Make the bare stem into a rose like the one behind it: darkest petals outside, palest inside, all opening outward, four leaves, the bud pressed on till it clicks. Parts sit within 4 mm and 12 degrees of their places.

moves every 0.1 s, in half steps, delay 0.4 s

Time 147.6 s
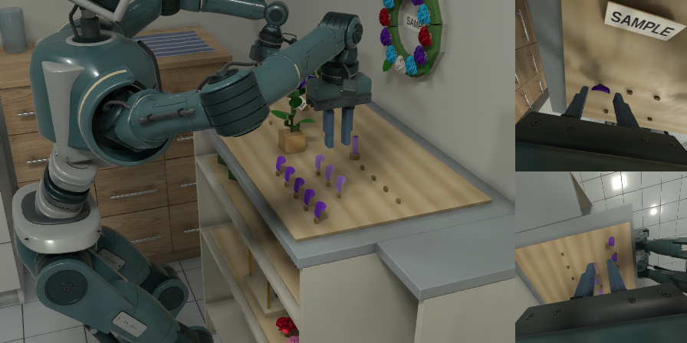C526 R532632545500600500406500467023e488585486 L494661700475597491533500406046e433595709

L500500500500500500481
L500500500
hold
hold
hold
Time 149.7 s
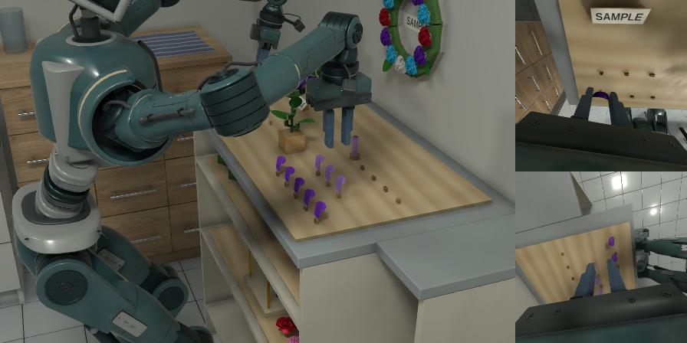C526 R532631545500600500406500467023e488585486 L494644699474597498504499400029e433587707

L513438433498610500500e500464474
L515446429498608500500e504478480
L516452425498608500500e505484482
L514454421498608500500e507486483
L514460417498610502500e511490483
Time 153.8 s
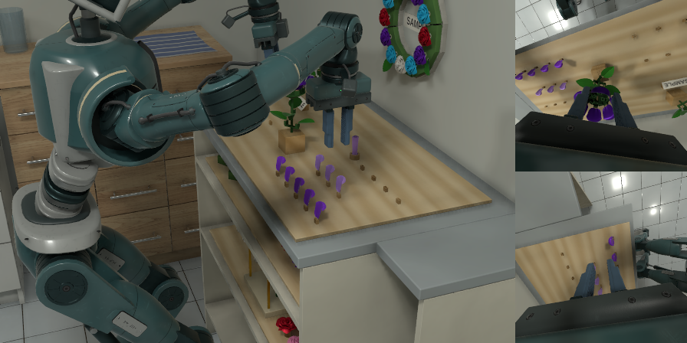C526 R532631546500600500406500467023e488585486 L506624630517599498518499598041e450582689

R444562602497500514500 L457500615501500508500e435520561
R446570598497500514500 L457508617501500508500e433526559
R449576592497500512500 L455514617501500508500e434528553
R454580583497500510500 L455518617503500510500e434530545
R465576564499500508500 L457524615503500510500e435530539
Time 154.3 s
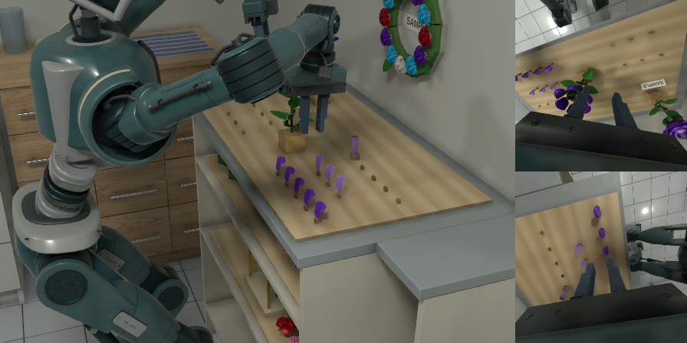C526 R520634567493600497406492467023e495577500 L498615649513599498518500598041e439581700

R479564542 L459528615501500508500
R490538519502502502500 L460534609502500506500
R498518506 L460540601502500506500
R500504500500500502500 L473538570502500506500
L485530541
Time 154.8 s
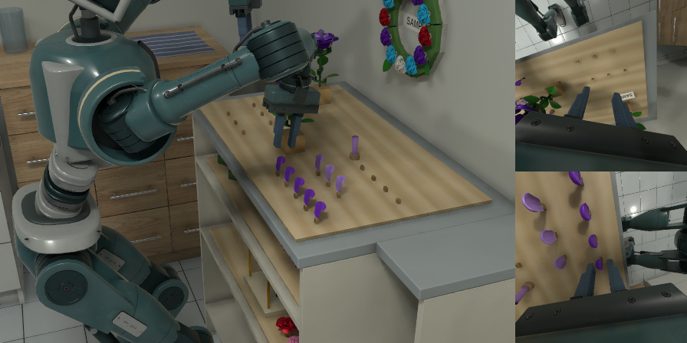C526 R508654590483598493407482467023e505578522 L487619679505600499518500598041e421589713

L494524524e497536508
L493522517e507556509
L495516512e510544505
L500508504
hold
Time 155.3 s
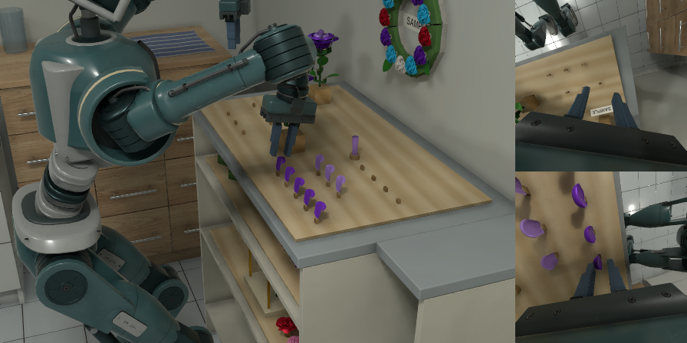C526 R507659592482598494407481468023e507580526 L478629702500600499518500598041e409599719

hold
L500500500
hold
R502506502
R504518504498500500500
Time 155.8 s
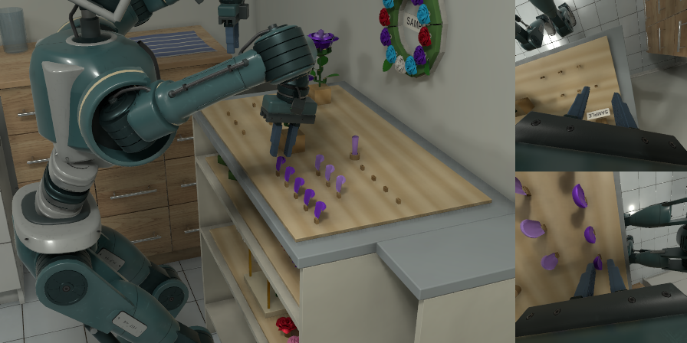C526 R507659592482598494407481468023e507580526 L477632704500600500518500598041e410605720

R506524504
R504518502
R500510500
hold
hold
R500500502500500500485
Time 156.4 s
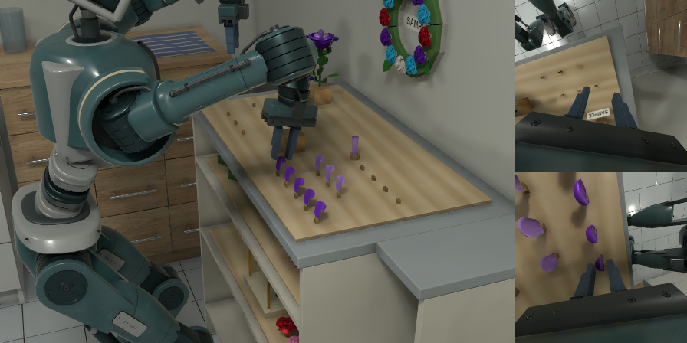C526 R508662593482598493407480468023e508581527 L477632704500600500518500598041e410605720

hold
hold
hold
hold
R502500500
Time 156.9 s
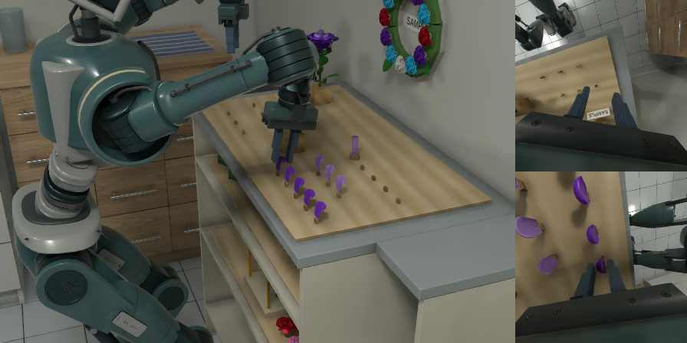C526 R508663593482598493407480468021e508582528 L477632704500600500518500598041e410605720

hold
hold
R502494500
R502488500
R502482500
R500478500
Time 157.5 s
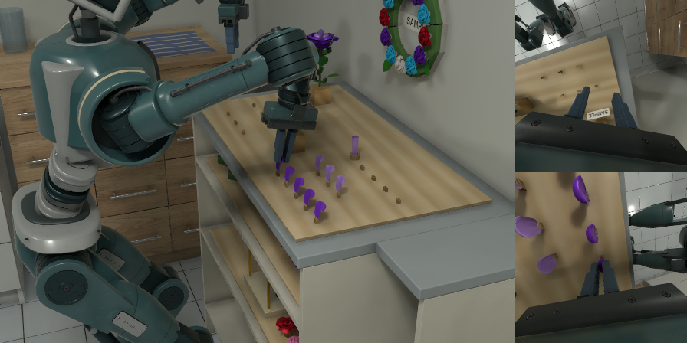C526 R507663593481598493407480468009e508582528 L477632704500600500518500598041e410605720

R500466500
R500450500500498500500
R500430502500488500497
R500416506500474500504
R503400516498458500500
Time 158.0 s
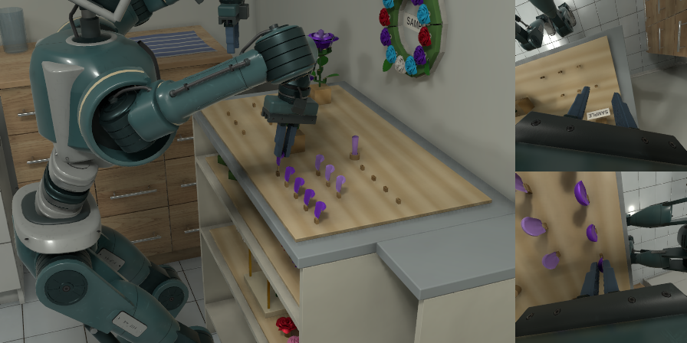C526 R507659593482598493407480468009e507580527 L477632704500600500518500598041e410605720

R506388531498444500500
R508386549500434500500
R509392563500430500500
R512404577500428500500
R513416591500426502500e475480614
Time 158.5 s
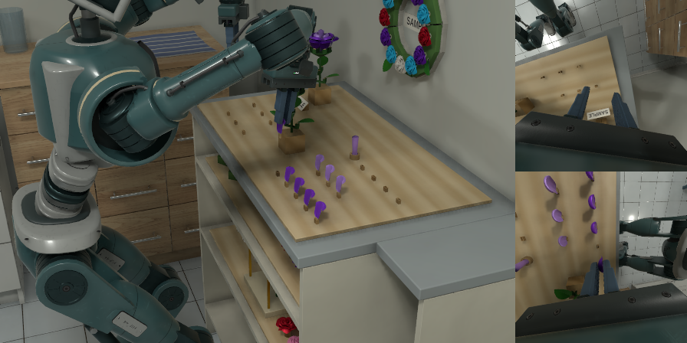C526 R508637595484598489417480448009e504574527 L477632703500600500518500598041e410605720

R516436604500428502500e460482629
R518458612500430500500e453498637
R516500602500442498500
R514538583500454498500
R510554547502470498500
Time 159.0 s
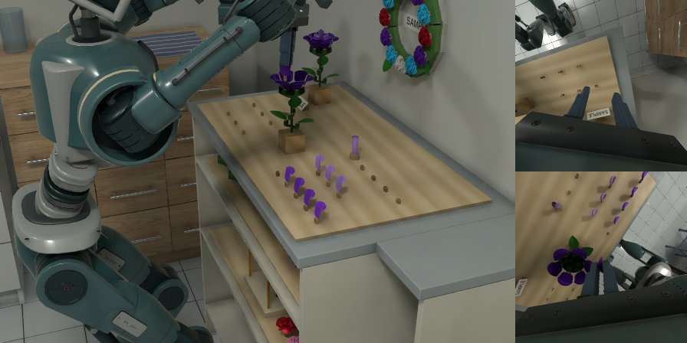C526 R511611614492598481465480409009e500568549 L478631703500600500518500598041e410605720

R507550519502486500500
R504532502502496500500
R502516500
hold
hold
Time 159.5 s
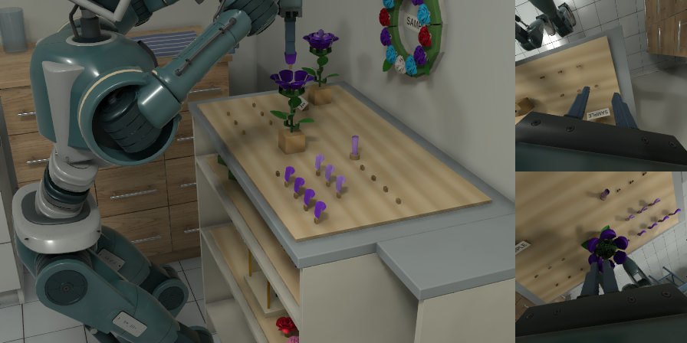C526 R515616634500598480505480402009e493573574 L477632704500600500518500598041e410605720

hold
R498512498496496500500
R496524496492494499500
R496526496
R498520498
R500512498
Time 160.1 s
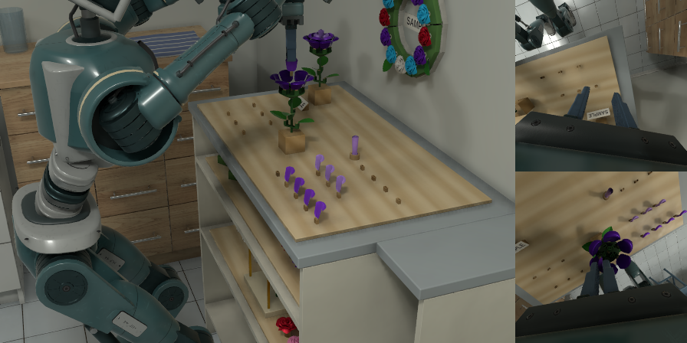C526 R515618634500598480506480402009e494574574 L477632703500600500518500598041e410605720

R500508500
hold
hold
hold
R500500500500500500510
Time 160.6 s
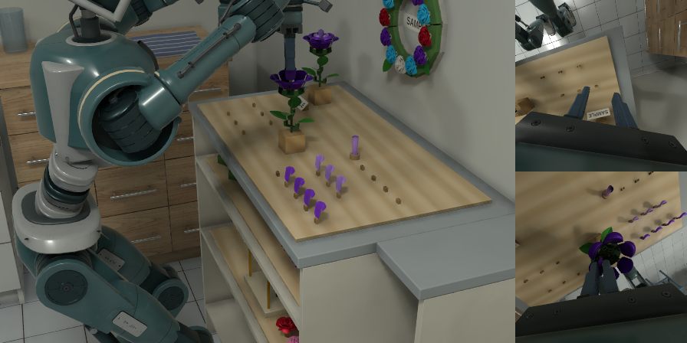C526 R514623633501597477508477403009e495575574 L477632703500600500518500598041e410605720

R500500500500500500508
hold
hold
hold
hold
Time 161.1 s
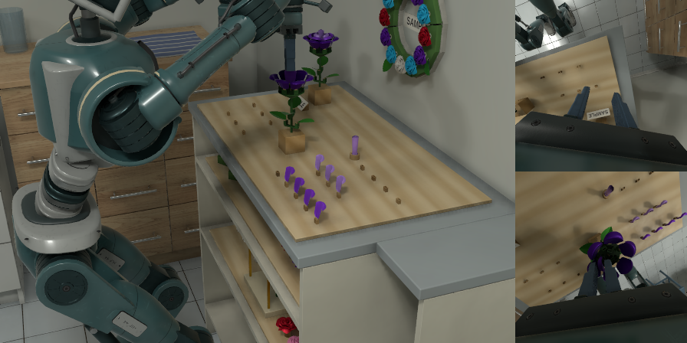C526 R514623634501597477508477403018e495575574 L477632703500600500518500598041e410605720

R500484502500498500500
R500466498502492500500
R500454470506474500500
R501458434510456501506
R504478402514438503500
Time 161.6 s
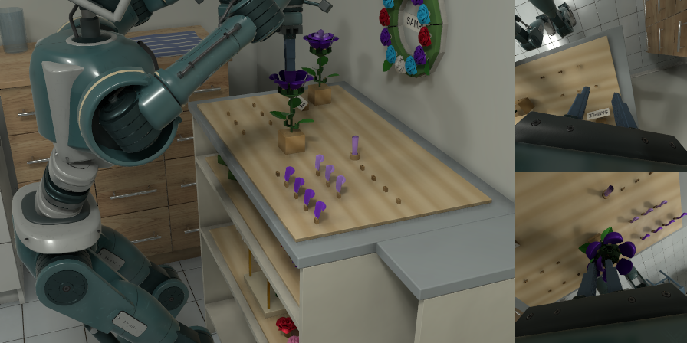C526 R514623634501597477508477403017e495575574 L477632703500600500518500598041e410605720

R500504390515426507500
R499528388515418511500
R498546392515414513500
R498562398513412515500e522562365
R495576403511410517500e513570383
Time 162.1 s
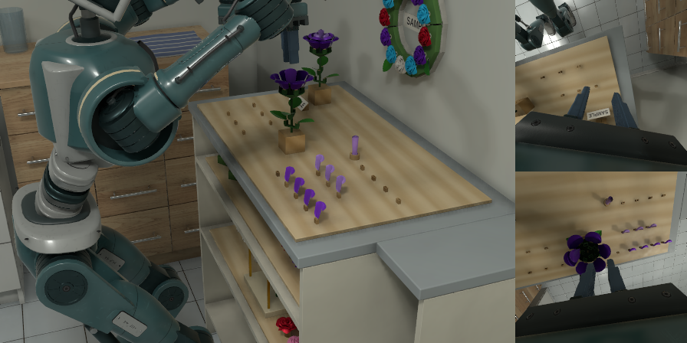C526 R515615619506599486543485411023e499569557 L477632703501600500518500598041e410605720

R494588415507410519500e509576406
R496598425502414520500e507576430
R496606444499420518500e507568456
R497606460499430516500e508560477
R498588476497448512500
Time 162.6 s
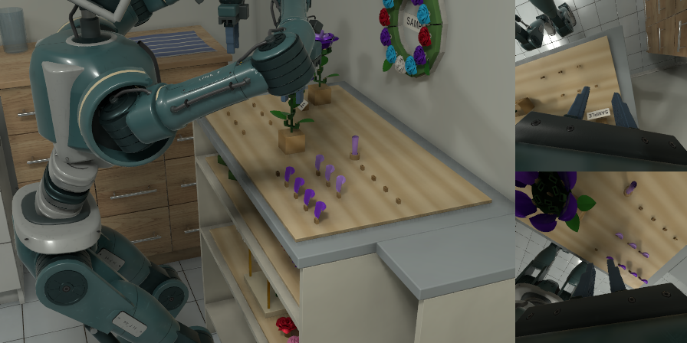C526 R513630592497600501595503468023e506582520 L477632703500600500518500598041e410605720

R497564488497466508500
R498536496500482504500
R500516500
hold
hold
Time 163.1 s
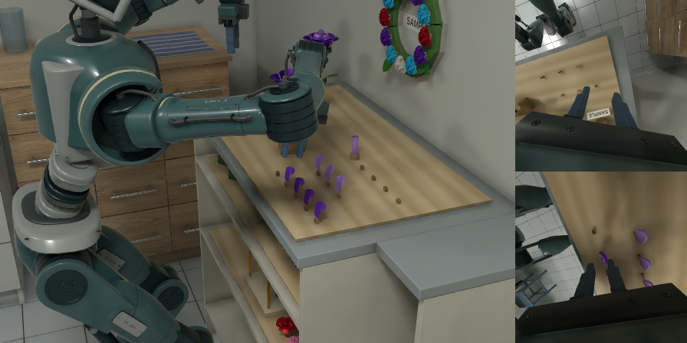C526 R512655580483598495595518527023e508599509 L478632703500600500518500598041e410605720

hold
R500512500498500502500
R498524500
R498524500
R500512500
hold
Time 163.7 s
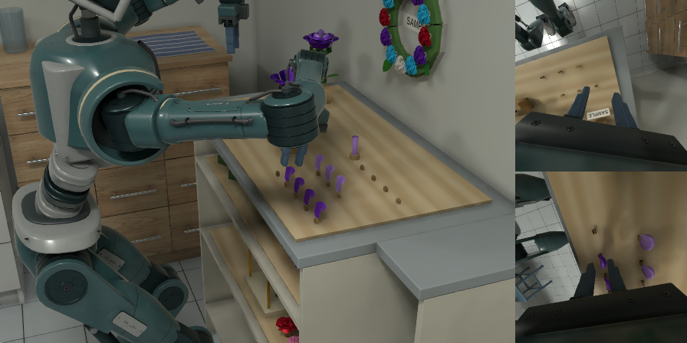C526 R512659580482598494593519532023e509601509 L477632704500600500518500598041e410605720

hold
R500500500500500500485
hold
hold
hold
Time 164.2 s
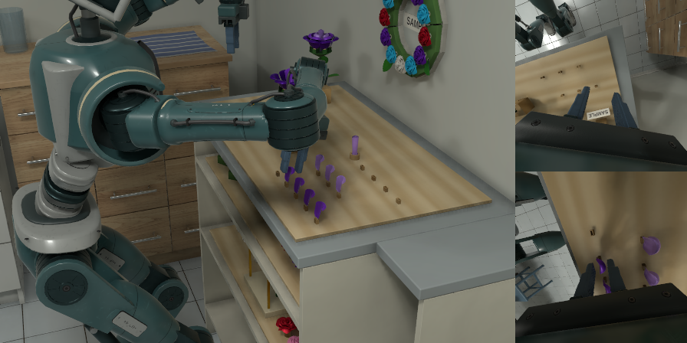C526 R512663580481598493593520532023e509603510 L477632704500600500518500598041e410605720

hold
hold
R502496500500500500497
R500490500
R500482500
R500476500
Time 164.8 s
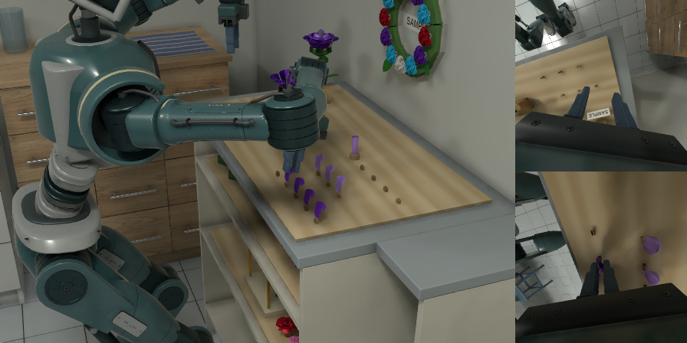C526 R512663580481598493593520532009e509603510 L477632703500600500518500598041e410605720

R502466500
R500454500500496500500
R500438502500482500500
R498426504500464498500e499464518
R499410514500436498500e501456534
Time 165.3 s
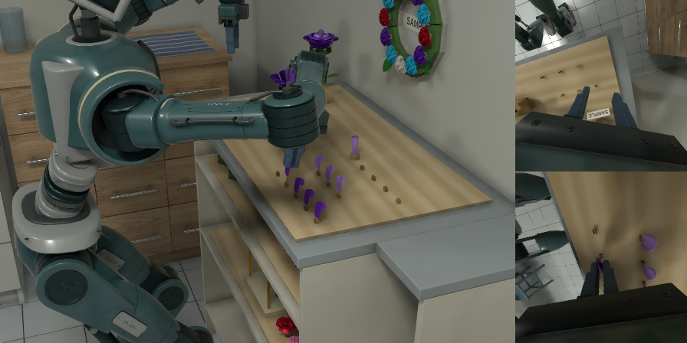C526 R512659580481598493593520532009e509602510 L477632704500600500518500598041e410605720

R498398526500412500500e500440552
R497398538500398500500e487412563
R494408548500396500500e471394566
R496418556500394500500e465400567
R497426562500394500500e467424570
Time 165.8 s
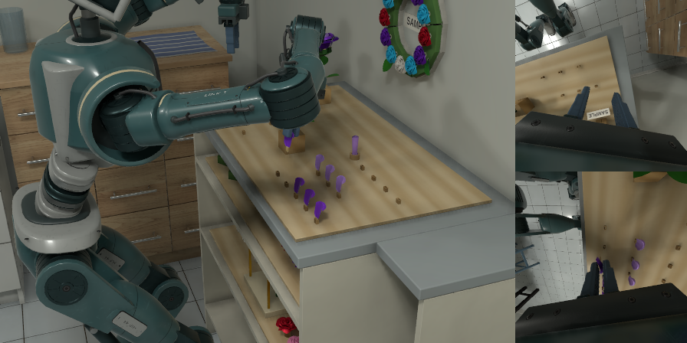C526 R512639582485598488576519562009e509594513 L477632703500600500518500598041e410605720

R497434570500394500500e469442570
R494440578500394500500e467450570
R491446586500394498500e474466572
R491456594500392500500e484488577
R490478604500396500500e494506582
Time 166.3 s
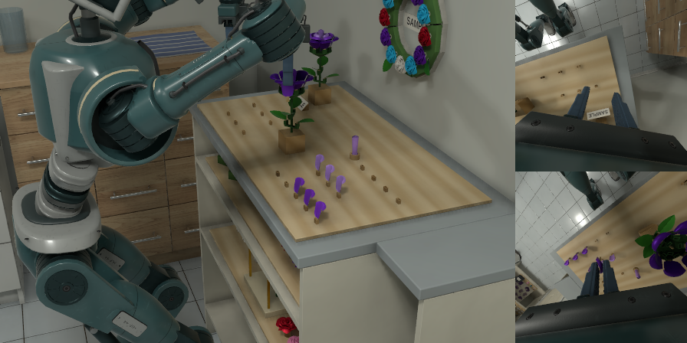C526 R511617596500598481495519598009e503571531 L477632703500600500518500598041e410605720

R490500606500402500500e496516580
R492528578500424500500
R497548542500448500500
R501552516502472500500
R500542504
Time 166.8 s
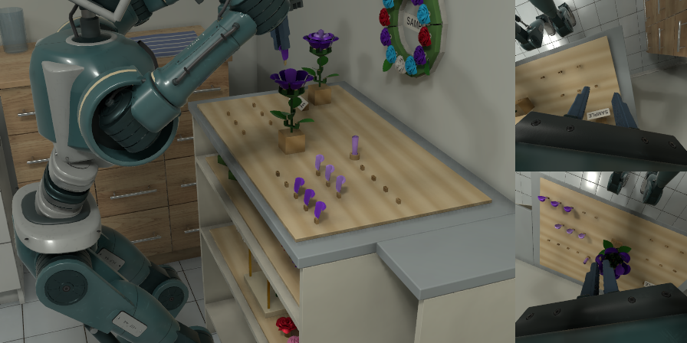C526 R509606620515598489417519553009e497565551 L478632703500600500518500598041e410605720

R500526500
R500514500
hold
hold
hold
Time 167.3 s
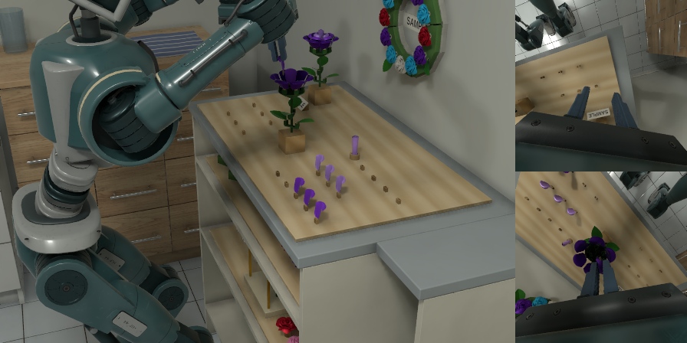C526 R508616629518598495404519523009e500571557 L477632703500600500518500598041e410605720

R500512502500504502500
R502524504500506502500
R502528504500504502500
R500522502
R500514500
R500508500
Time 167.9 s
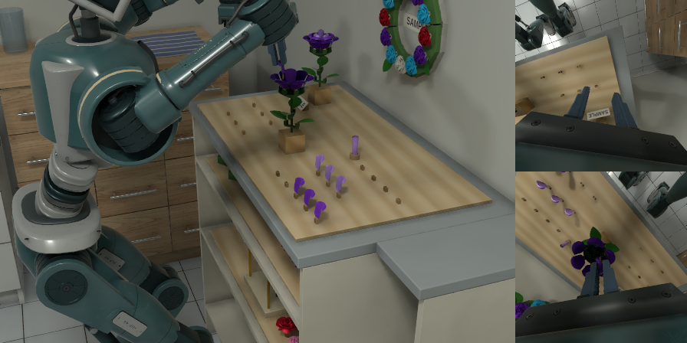C526 R508619629517598494405518525009e500572557 L477632703501600500518500598041e410605720

R500508500
hold
hold
hold
hold
